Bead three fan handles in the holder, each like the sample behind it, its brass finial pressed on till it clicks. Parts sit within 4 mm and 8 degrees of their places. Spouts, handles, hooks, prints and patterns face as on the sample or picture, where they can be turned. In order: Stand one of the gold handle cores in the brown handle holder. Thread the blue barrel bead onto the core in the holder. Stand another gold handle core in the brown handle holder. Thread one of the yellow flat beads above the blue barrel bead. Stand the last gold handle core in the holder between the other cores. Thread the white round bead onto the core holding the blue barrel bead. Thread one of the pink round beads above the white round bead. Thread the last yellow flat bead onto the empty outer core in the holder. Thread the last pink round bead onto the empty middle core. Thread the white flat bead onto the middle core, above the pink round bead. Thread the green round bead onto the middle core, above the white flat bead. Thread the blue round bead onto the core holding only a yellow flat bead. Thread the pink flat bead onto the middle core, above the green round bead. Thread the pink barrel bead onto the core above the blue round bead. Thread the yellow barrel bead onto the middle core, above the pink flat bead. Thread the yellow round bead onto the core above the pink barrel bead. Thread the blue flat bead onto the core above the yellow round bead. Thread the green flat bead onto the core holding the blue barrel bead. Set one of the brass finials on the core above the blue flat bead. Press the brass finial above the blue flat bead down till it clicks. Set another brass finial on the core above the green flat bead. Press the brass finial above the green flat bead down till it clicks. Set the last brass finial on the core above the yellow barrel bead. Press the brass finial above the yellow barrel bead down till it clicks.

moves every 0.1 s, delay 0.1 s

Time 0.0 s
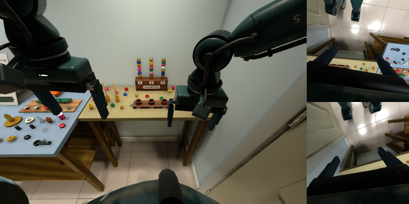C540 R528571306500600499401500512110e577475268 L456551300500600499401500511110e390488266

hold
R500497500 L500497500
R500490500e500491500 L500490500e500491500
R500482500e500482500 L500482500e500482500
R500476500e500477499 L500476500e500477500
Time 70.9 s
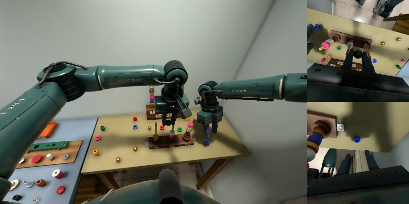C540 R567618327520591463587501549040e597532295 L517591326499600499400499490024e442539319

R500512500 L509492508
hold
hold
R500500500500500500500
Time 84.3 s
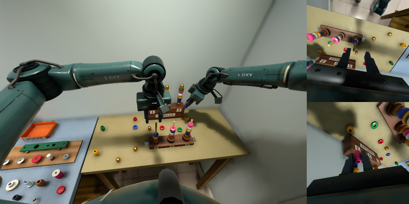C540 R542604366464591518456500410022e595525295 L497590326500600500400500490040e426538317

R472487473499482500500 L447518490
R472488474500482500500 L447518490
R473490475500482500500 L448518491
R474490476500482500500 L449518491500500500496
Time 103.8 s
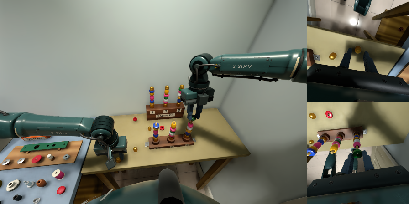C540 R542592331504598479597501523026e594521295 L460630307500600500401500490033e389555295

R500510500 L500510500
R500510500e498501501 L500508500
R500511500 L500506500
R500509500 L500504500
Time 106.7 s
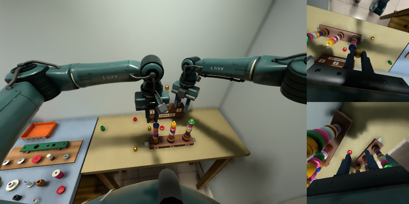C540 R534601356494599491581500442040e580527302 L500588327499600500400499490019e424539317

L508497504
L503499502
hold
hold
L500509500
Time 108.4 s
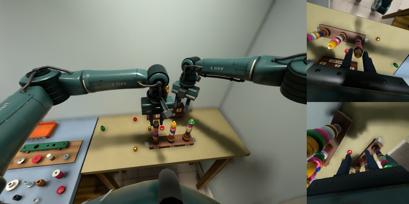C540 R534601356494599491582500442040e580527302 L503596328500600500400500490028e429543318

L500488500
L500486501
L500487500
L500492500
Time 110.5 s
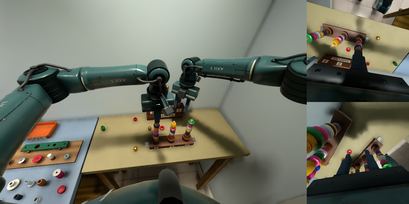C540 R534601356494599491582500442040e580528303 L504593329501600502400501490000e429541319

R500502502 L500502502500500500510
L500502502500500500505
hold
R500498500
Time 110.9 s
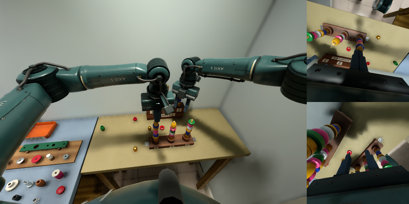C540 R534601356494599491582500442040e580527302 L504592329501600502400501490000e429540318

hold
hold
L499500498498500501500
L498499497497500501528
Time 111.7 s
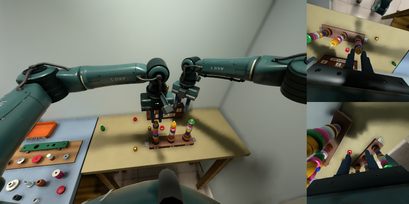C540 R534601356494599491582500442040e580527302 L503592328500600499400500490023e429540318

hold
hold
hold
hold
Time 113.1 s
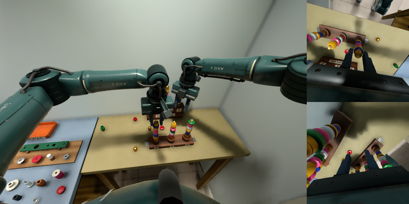C540 R534601356494599491582500442040e580527302 L503597328500600499400500490028e429543318

hold
hold
hold
hold
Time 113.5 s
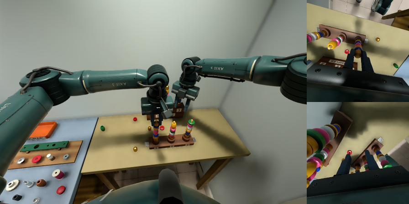C540 R534601356494599491582500442040e580527302 L503597328500600499400500490020e429543318

L500498500
L500496500
L500495500
L500496500
hold
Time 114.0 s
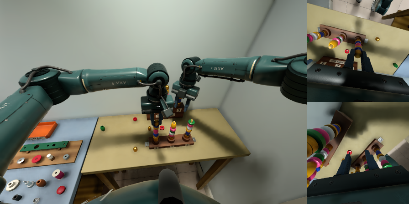C540 R534601356494599491582500442040e580527302 L503595328500600499400500490019e429542318

hold
hold
R500498500500500500493 L500501500
R499497500 L500503500
R499495500 L500505500
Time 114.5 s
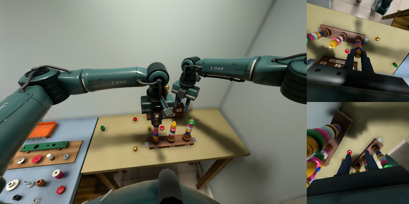C540 R534601356494599491582500442035e580527302 L503595328500600499400500490019e429542318

R498494499500501500500 L500505501500500501513
R496494499500502500500 L500503500
R493494499500502500500
R490495499499504500500
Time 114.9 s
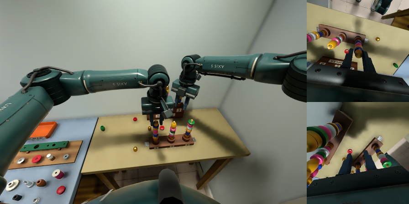C540 R533599356494599491581500441033e580526302 L503597328499600499400499490032e429543318

R488495498499505501500
R485497497499508501500
R482499497499510501500
R479501497499513501500
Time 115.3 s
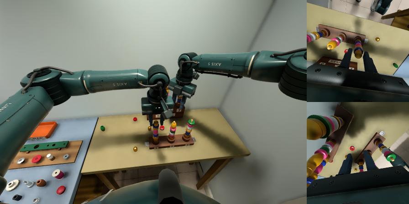C540 R528597355492599491576500435033e578525303 L503597328499600499400499490032e429543318

R477503496499515501500 L500499500
R475504496499517502500 L499492500
R474505496499519502500 L497483499
R473507496498520502500 L490481497
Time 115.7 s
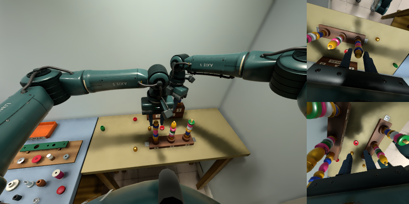C540 R519598354489599491560500420033e573525304 L503596328499600499400499490032e429542318

R472510495498521503500 L482484494
R471513496499521503500 L470496490
R471517496500520502500 L462508487
R472525496500518502500 L462523487
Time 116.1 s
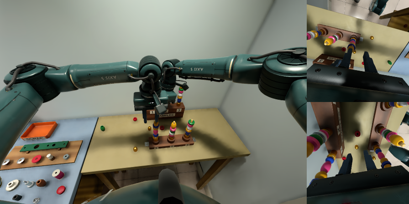C540 R507602352483598493534499406033e568527305 L495590326499600499400499490032e421540316

R475533497499514502500 L467533489
R481540498499510502500 L476543492500500500500
R486542498500506501500 L483548495
R493535499 L489551496
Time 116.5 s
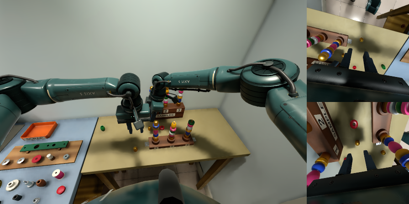C540 R496615351479598496513499401033e561534306 L482603321500600499400500490032e408546310

R497524500 L494549498
R500512500 L497539499
L499526499
R500500500 L499512500
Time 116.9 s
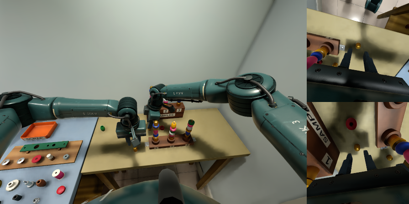C540 R494626350479598497511499401033e557541307 L478622320499600499400499490032e406555308

L500504500
hold
hold
R500507500
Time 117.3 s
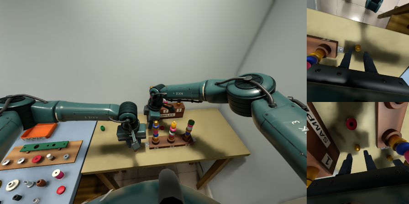C540 R494626350479598497511500401033e557541307 L478626320500600499400500490032e406557307

R500515500
R500518500
R500516501
R500514500
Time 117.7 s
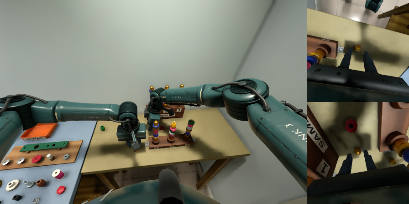C540 R494632350479598497511499401033e556544306 L478626320500600499400500490032e406557307

R500510500500501500467
hold
R500501500
hold
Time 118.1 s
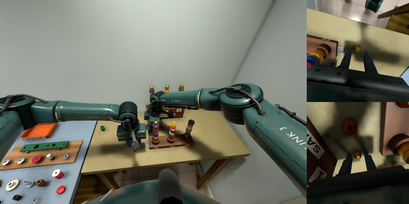C540 R494635350479598497510499401033e555547306 L478626320500600499400500490032e406557307

hold
hold
hold
hold
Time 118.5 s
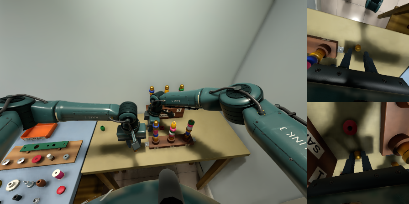C540 R494635350479598497510499401020e555547306 L478626320500600499400500490032e406557307

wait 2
R500499500
R500490500
R501479500500499500500
R505464498500497500500
R510453496500494500500
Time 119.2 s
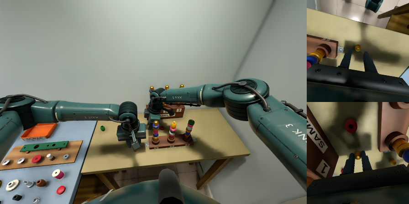C540 R495629350479598497511500401020e556544306 L478626320500600499400500490032e406557307

R517448493500488500500
R524451490500481500500e528468496
R532458486500471500500e531474494
R538464484499462500500
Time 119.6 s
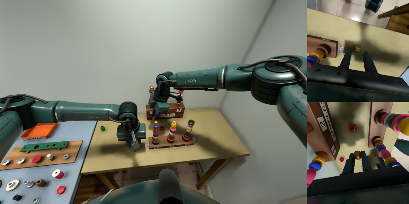C540 R503609347480598494532500405020e567531306 L478626320500600499400500490032e406557307

R539472484499458500500
R539477485500456499500
R538482484500455499500
R540484485500455499500
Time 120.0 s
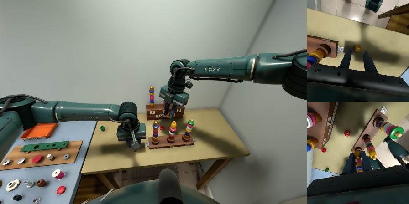C540 R519597340487598483581500441020e580525302 L478626320500600499400500490032e406557307

R543486484499456500500
R543486484499459500500
R536488487500469500500
R525491491500480500500
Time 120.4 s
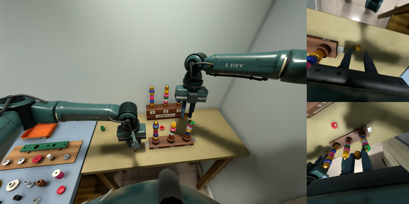C540 R537591333499598479600501498020e591522297 L478626320500600499400500490032e406557307

R513495496
R504498499500497499500
R500500500
hold
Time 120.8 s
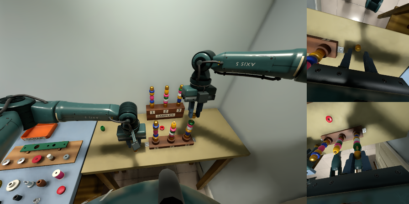C540 R541589332502598479599500511020e596521294 L478626320500600499400500490032e406557307

R500501500
R500506500
R500511500
R500512501
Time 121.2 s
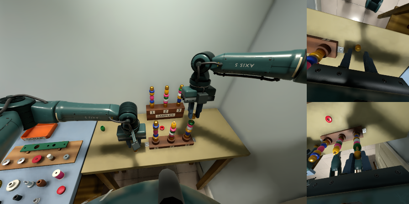C540 R542591332502598479599500511020e595521294 L478626320500600499400500490032e406557307

R500510501
R500509500
R500509500
R500507500
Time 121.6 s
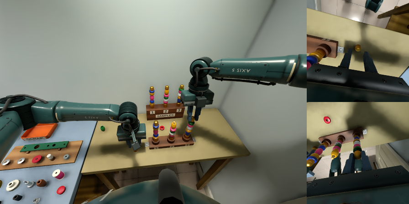C540 R542595332502598479599500511020e595523295 L478626320500600499400500490032e406557307

R500505500500500500510e499499500
R500503500500500500509
hold
hold
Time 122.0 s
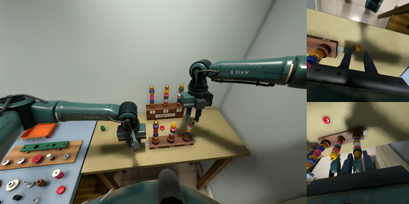C540 R542597332502598479599500511029e595524295 L478626320500600499400500490032e406557307

R500499500
R500495502
R500490504
R499487503
R500487500
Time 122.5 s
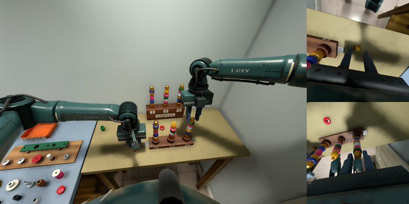C540 R542595333502598479599500511029e594523295 L478626320500600499400500490032e406557307

R500492500
R500497500
hold
R500500500500500500472
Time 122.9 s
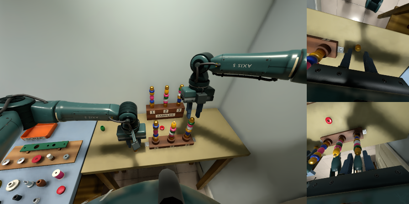C540 R541591333502598479599500511029e594521295 L478626320500600499400500490032e406557307

hold
hold
hold
hold
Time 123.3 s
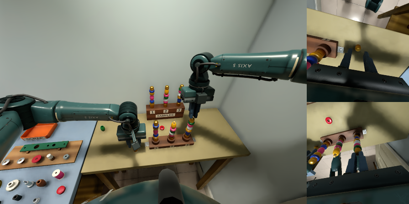C540 R541591333502598479599500511004e594521295 L478626320500600499400500490032e406557307

hold
R500501500
R500506500
R500512500
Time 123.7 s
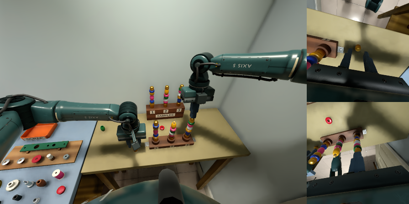C540 R541591333502598479599500511000e594521295 L478626320500600499400500490032e406557307

R500515500
R501520499
R502522499
R502523499
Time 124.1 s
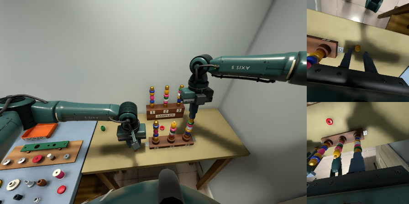C540 R541593334502598480599500510000e595522296 L479626320500600500400500490032e406557308

hold
R502521497
R503516497
R503510497
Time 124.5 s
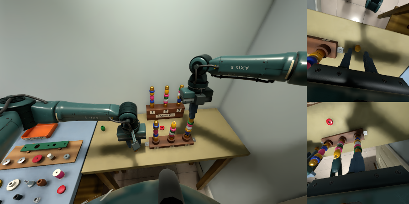C540 R541593334502598480599500510000e594523296 L479626320500600500400500490032e406557308

R502504498
R501498499499500500528
R501497499
hold
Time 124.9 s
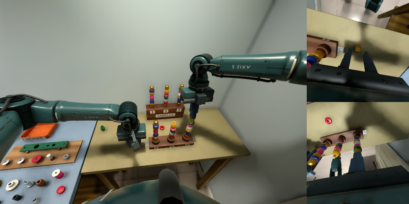C540 R541592333502598479599500511003e594522295 L478625320500600499400500490032e406557307

hold
hold
hold
R500501500
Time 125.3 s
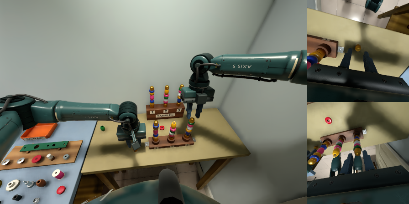C540 R541592333502598479599500511028e595522295 L478625320500600499400500490032e406557307

R500506498
R500511496
R500512497
R500510499
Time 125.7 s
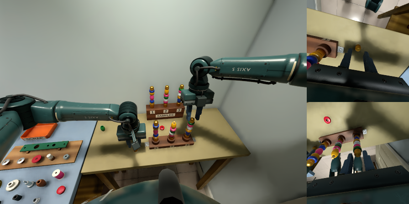C540 R542594332502598479599500511028e595523295 L478626320500600499400500490032e406557307

R500506500
hold
hold
R500500500500500500472
hold
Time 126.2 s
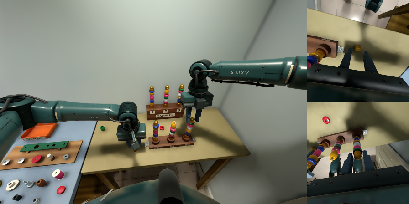C540 R542597332502598479599500511028e595524295 L478626320500600499400500490032e406557307

hold
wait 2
R500499500
R500497500
R500495500
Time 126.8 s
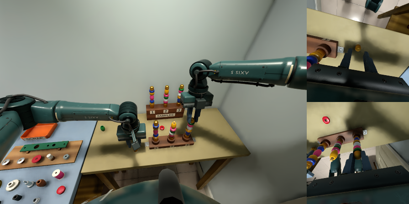C540 R542597332502598479599500511020e595524295 L478626320500600499400500490032e406557307

R500495500
hold
hold
hold
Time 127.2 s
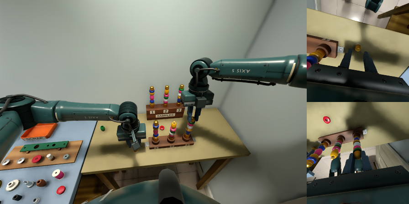C540 R542595332502598479599500511020e595523295 L478626320500600499400500490032e406557307

R500501500 L500508500
R500502500 L500516500
R499503500 L500519500
R499503500 L500517500
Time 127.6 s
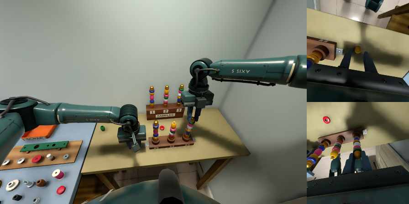C540 R542595332502598479599500511020e595524295 L478630320499600499401499490032e406558307

R500503500 L500514500
R500503500 L500510500
L500505499
hold
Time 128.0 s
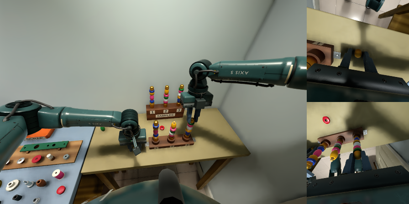C540 R541597332502598479599500511020e595524295 L478635320500600499400500490032e407561307

hold
R500501500500500500514 L500500501500500500467
hold
hold
